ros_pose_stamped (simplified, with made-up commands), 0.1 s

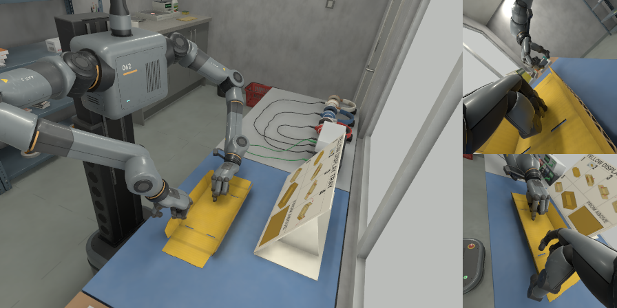R 424 -224 882, -19 -2 -98, 62 77 -13, 34, tips 17 11 112, 27 81 113, 6 44 75, -13 40 67. L 476 -39 835, 18 -46 -87, -7 87 -48, 0, tips 24 -43 81, 23 -47 124, 6 -44 75, -13 -40 67. Camera 829 -699 1541, -36 75 -56, 87 49 10
right_pose: {position: {x: 0.4243, y: -0.2236, z: 0.8819}, orientation: {x: -0.337, y: -0.937, z: 0.040, w: 0.087}}
right_gripper: {position: 0.0343}
right_thumb: {thumb_x: 0.0175, thumb_y: 0.0114, thumb_z: 0.1117}
right_index: {index_x: 0.0270, index_y: 0.0806, index_z: 0.1134}
right_middle: {middle_x: 0.0056, middle_y: 0.0438, middle_z: 0.0746}
right_ring: {ring_x: -0.0131, ring_y: 0.0404, ring_z: 0.0666}
left_pose: {position: {x: 0.4763, y: -0.0390, z: 0.8347}, orientation: {x: -0.058, y: 0.964, z: -0.245, w: 0.080}}
left_gripper: {position: 0.0000}
left_thumb: {thumb_x: 0.0238, thumb_y: -0.0434, thumb_z: 0.0807}
left_index: {index_x: 0.0235, index_y: -0.0468, index_z: 0.1237}
left_middle: {middle_x: 0.0056, middle_y: -0.0441, middle_z: 0.0750}
left_ring: {ring_x: -0.0131, ring_y: -0.0401, ring_z: 0.0666}

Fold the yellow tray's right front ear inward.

right_pose: {position: {x: 0.4260, y: -0.2242, z: 0.8744}, orientation: {x: -0.336, y: -0.937, z: 0.040, w: 0.088}}
right_gripper: {position: 0.0340}
right_thumb: {thumb_x: 0.0174, thumb_y: 0.0114, thumb_z: 0.1117}
right_index: {index_x: 0.0276, index_y: 0.0807, index_z: 0.1135}
right_middle: {middle_x: 0.0056, middle_y: 0.0438, middle_z: 0.0741}
right_ring: {ring_x: -0.0132, ring_y: 0.0397, ring_z: 0.0667}
left_pose: {position: {x: 0.4762, y: -0.0367, z: 0.8210}, orientation: {x: -0.059, y: 0.967, z: -0.237, w: 0.079}}
left_thumb: {thumb_x: 0.0242, thumb_y: -0.0438, thumb_z: 0.0809}
left_index: {index_x: 0.0224, index_y: -0.0352, index_z: 0.1185}
left_middle: {middle_x: 0.0056, middle_y: -0.0445, middle_z: 0.0752}
left_ring: {ring_x: -0.0131, ring_y: -0.0399, ring_z: 0.0668}
